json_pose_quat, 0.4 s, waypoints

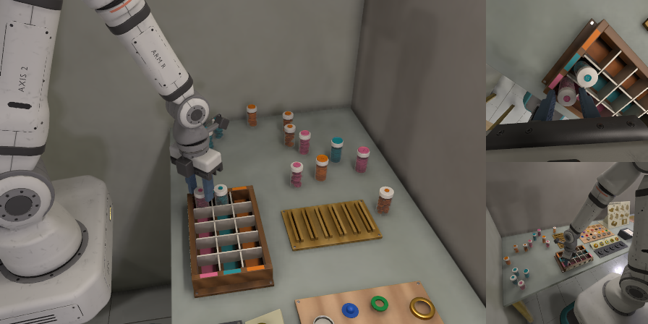R 380 109 61, 1 0 -100, 65 -76 0, 39. Base. Camera 347 -622 704, 14 78 -61, 97 -22 -5
{"arm": {"position": [0.380, 0.109, 0.061], "rotation": [0.002, 0.938, 0.346, 0.002], "gripper": 0.039}, "base": [0.000, 0.000, 0.000]}

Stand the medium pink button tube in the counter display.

{"arm": {"position": [0.422, 0.110, 0.121], "rotation": [0.003, 0.938, 0.345, 0.003], "gripper": 0.050}}
